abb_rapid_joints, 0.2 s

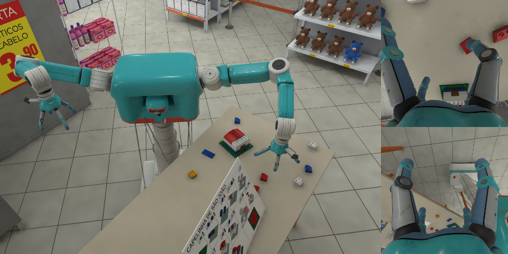R joints 127 102 -92 117 122 -105 -93, 327 -393 326, 0 0 -100, -70 71 0, 126, tips 0 -73 123, 72 0 123, 0 72 123, -72 0 123. L joints 68 102 -79 99 -77 72 -4, 394 550 88, 1 -1 -100, 96 -27 1, 99, tips 0 56 124, 96 0 109, 0 -56 124, -94 0 111. Torso joints 344. Base. Camera 1232 171 1137, -71 -1 -70, 2 100 -3
T_ROB_R: MoveAbsJ [126.8,102.4,-91.9,116.7,122.1,-105.1,-92.9], vmax, fine, tool0;
T_ROB_R: g_MoveTo 126.1;
T_ROB_R: Set_thumb [0.0,-72.6,123.2];
T_ROB_R: Set_index [72.4,0.0,123.3];
T_ROB_R: Set_middle [0.0,72.4,123.3];
T_ROB_R: Set_ring [-72.4,0.0,123.3];
T_ROB_L: MoveAbsJ [68.3,101.7,-78.9,99.0,-76.9,71.7,-4.5], vmax, fine, tool0;
T_ROB_L: g_MoveTo 98.7;
T_ROB_L: Set_thumb [0.0,56.4,123.5];
T_ROB_L: Set_index [96.0,0.0,108.7];
T_ROB_L: Set_middle [0.0,-55.7,123.5];
T_ROB_L: Set_ring [-93.9,0.0,110.6];
Set_torso [344.5];
Set_base [0.0,0.0,0.0];

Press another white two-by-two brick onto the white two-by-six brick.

T_ROB_R: Set_index [72.3,0.0,123.3];
T_ROB_R: Set_middle [0.0,72.3,123.3];
T_ROB_L: MoveAbsJ [67.8,99.7,-78.8,94.1,-76.1,72.5,-12.6], vmax, fine, tool0;
T_ROB_L: g_MoveTo 85.0;
T_ROB_L: Set_thumb [0.0,51.4,123.5];
T_ROB_L: Set_index [96.0,0.0,108.6];
T_ROB_L: Set_middle [0.0,-44.7,123.5];
T_ROB_L: Set_ring [-97.1,0.0,107.5];
Set_base [0.2,0.0,0.0];
